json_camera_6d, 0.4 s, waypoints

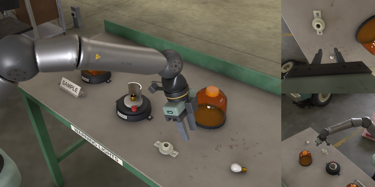R 144 114 787, 31 86 40, 58 -50 64, 40. Camera 662, -2 -79 -61
{"arm": {"position": [0.144, 0.114, 0.787], "rotation": [-0.754, -0.026, 0.656, 0.577, -0.504, 0.643], "gripper": 0.040}}

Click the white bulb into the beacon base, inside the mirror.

{"arm": {"position": [0.254, 0.190, 0.759], "rotation": [-0.740, 0.429, 0.518, 0.198, -0.598, 0.777], "gripper": 0.040}}
